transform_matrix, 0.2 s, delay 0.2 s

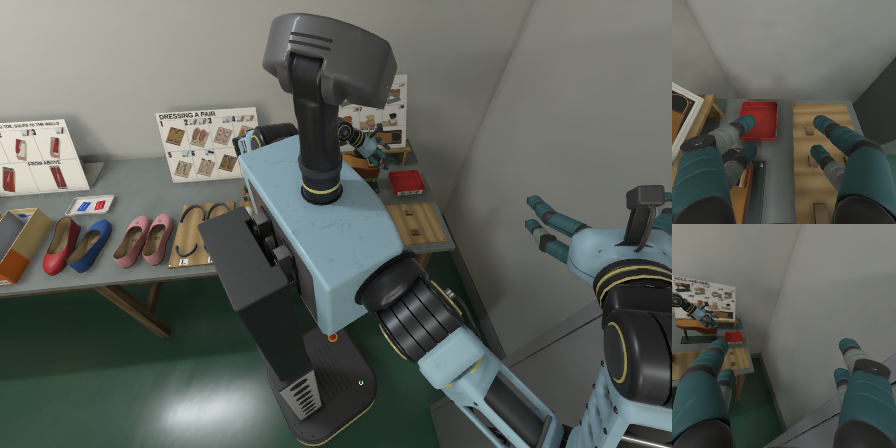R 297 -276 677, 80 53 -29, 60 -72 34, 112, tips 19 -66 131, 19 66 131, -19 66 131, -19 -66 131. L 525 352 241, 71 -33 -62, -42 -91 0, 59, tips 19 38 131, 19 -37 131, -19 -39 131, -19 38 131. Base. Camera -118 -312 975, 33 53 -78, 84 -54 0
right matrix: 0.032 0.603 0.797 0.297 0.447 -0.722 0.528 -0.276 0.894 0.339 -0.293 0.677; gripper: 0.112; thumb: 0.019 -0.066 0.131; index: 0.019 0.066 0.131; middle: -0.019 0.066 0.131; ring: -0.019 -0.066 0.131
left matrix: 0.560 -0.423 0.713 0.525 -0.264 -0.906 -0.330 0.352 0.785 -0.003 -0.619 0.241; gripper: 0.059; thumb: 0.019 0.038 0.131; index: 0.019 -0.037 0.131; middle: -0.019 -0.039 0.131; ring: -0.019 0.038 0.131
base: 0.000 0.000 0.000

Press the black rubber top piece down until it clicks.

right matrix: 0.031 0.602 0.798 0.297 0.447 -0.722 0.528 -0.276 0.894 0.341 -0.292 0.677
left matrix: 0.558 -0.428 0.711 0.514 -0.262 -0.904 -0.339 0.314 0.787 0.003 -0.616 0.245; gripper: 0.060; index: 0.019 -0.038 0.131; middle: -0.019 -0.038 0.131; ring: -0.019 0.039 0.131
